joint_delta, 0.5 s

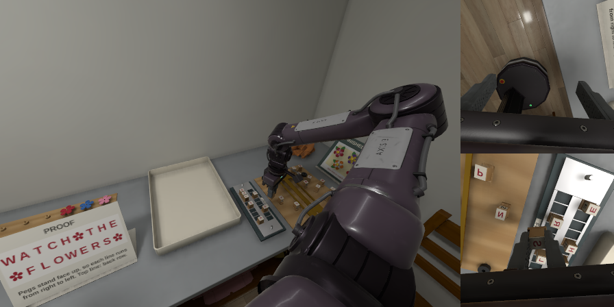R joints 11 112 -43 102 -55 15 98, 312 -564 107, 0 -1 -100, 3 100 -1, 19. L joints 153 41 -147 113 -67 37 -172, 444 267 292, 0 0 -100, 67 -75 0, 110. Torso joints 737. Base. Camera 112 -68 666, 54 -61 -58, -75 -66 0

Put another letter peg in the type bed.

R554487436583516436775481 B500500500
